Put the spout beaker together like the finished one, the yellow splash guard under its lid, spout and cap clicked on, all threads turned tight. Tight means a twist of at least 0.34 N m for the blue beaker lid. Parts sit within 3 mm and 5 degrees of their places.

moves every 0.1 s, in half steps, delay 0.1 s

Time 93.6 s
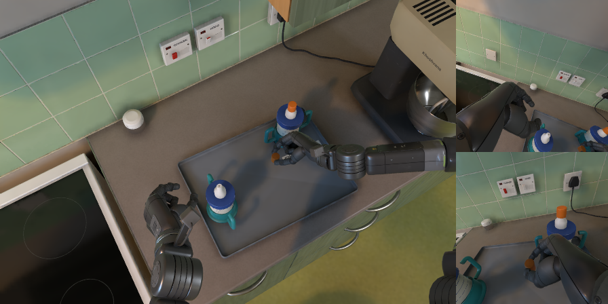C564 R525756374429570488483500599008t515531624i515563625m506544568r490540559l479539554e640710349 L471702327538564566586500450016t515475624i515431625m507456574r490460566l478461559e460700209

R466402472m500500497r500501498l500501498
R460410464
R448420456
R437444447m500501498r499501499l500501499e433452509
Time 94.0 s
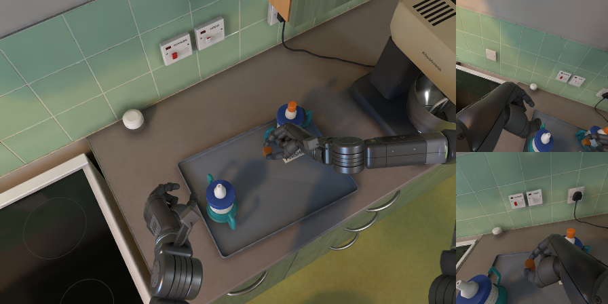C564 R517737368429570488483500599008t515531624i515563625m506544564r490541557l478540552e633703350 L471702327538564566586500450016t515475624i515431625m507456574r490460566l478461559e460700210

R425462440
R420480436
R422492435r500502499
R429496438e416474498
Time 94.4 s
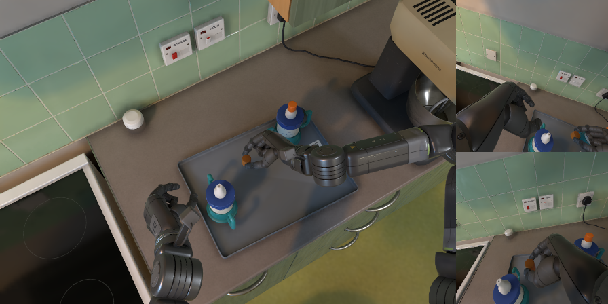C564 R503730358429570488483500599008t515531624i515563625m506545563r490542556l478541551e619696352 L471702327538564566586500450016t515475624i515431625m507456574r490460566l478461559e460700210

R440500447e427478494
R457504461e443488494
R472512474
R487508487
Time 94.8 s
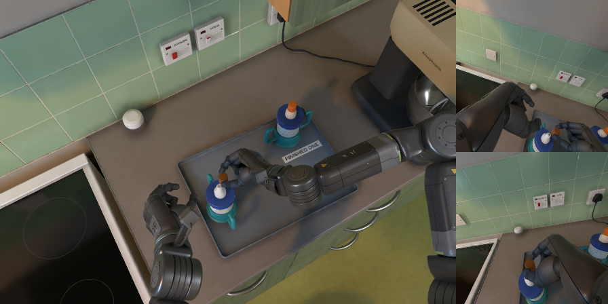C564 R489731346429570488483500599008t515531624i515563625m506545563r490543556l478541551e602692351 L471702327538564566586500450016t515475624i515431625m507456574r490460566l478461559e460700210

hold
hold
R501498498
hold
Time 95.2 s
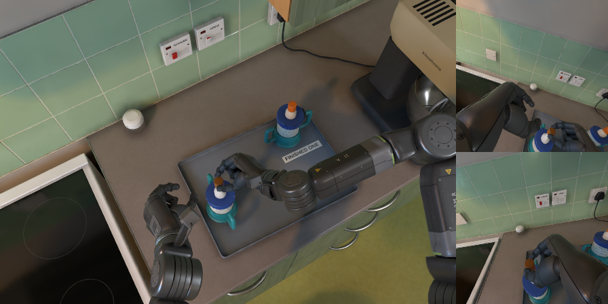C564 R488732345429570488483500599008t515531624i515563625m506545563r490543556l478541551e601692351 L471702327538564566586500450016t515475624i515431625m507456574r490460566l478461559e460700210

hold
R501502498
R503508497
R503512497
R503514497
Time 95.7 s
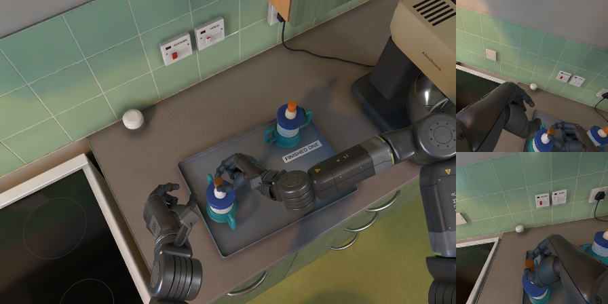C564 R488733345429570488483500599008t515531624i515563625m506545563r490543556l478541551e601693351 L471702327538564566586500450016t515475624i515431625m507456574r490460566l478461559e460700210

R501516498
R501516498
R501516498
R500516497t500508498i501493498
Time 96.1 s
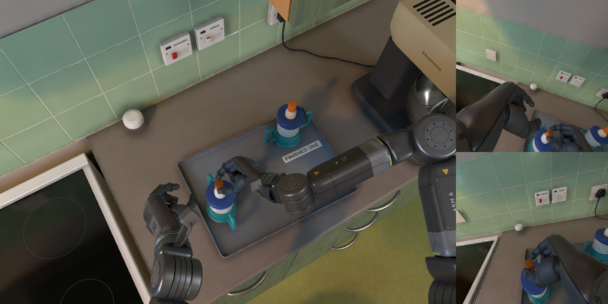C564 R488737345429570488483500599008t515531624i515563625m506545563r490543556l478541551e601695352 L471702327538564566586500450016t515475624i515431625m507456574r490460566l478461559e460700210

R500510497t500503499i500498499
Rt500499500i500501500
Rt500498500i500501500
Rt500498500i500501500
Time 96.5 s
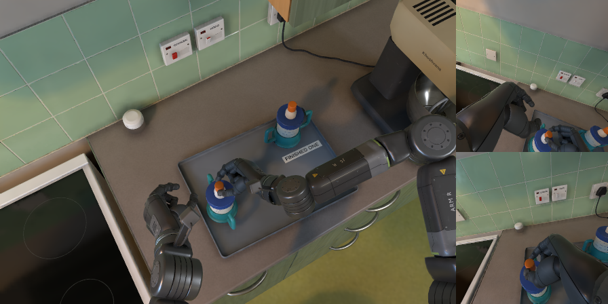C564 R488739345429570488483500599011t515529624i515565625m506545563r490543556l478541551e600696352 L471702327538564566586500450016t515475624i515431625m507456574r490460566l478461559e460700210

Rt500498500i500502500
Rt500495500i500505500m500500502r500499501l500499501
Rt500495500m500499506r500499502l501498503
Rt500496500i500504500m500498507r500498506l501498505
Rm500499507r500499504
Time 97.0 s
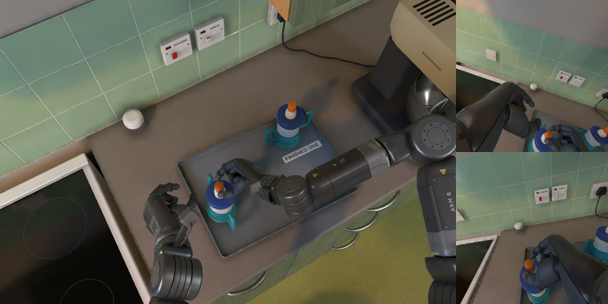C564 R488739345429570488483500599017t515525624i515569625m506544565r490542557l478540552e600696352 L471702327538564566586500450016t515475624i515431625m507456574r490460566l478461559e460700210

R503494497t500499500m500500506r500499507
R501482498m500500502r500499505l500500502
R503468497m500500502r500499503e502480494
R503466490r500500502l500500502
